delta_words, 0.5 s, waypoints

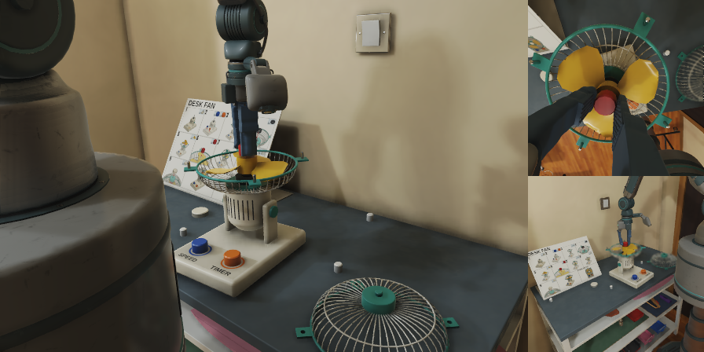R -42 224 812, -1 100 0, 34 0 -94, 30. Base. Camera 464, -1 33 94, 100 4 0

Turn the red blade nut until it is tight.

R left 15 away 4 cw 62 tipright 1 close 30 B500500500
